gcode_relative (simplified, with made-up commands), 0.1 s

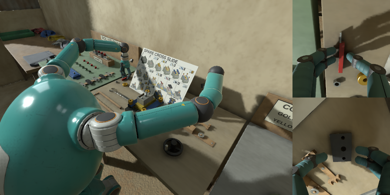R 655 -334 878, 0 0 -100, 84 -54 0, 54, tips 0 -36 135, 12 35 135, -12 35 135. L 597 303 858, 0 -1 -100, 1 -100 1, 22, tips 0 20 145, 12 -19 146, -12 -19 147. Base. Camera -59 -533 1453, 58 54 -61, 69 -72 2

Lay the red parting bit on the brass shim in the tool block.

T1 G91 G1 X0.0 Y0.0 Z0.0 A0.0 B0.0 C0.0 S54.9
T2 G91 G1 X0.0 Y0.0 Z0.0 A0.0 B0.0 C0.0 S12.7
T2 M100 (thumb) 0.0 -2.6 0.0
T2 M100 (index) 0.0 2.2 -0.1
T2 M100 (middle) 0.0 2.9 0.0
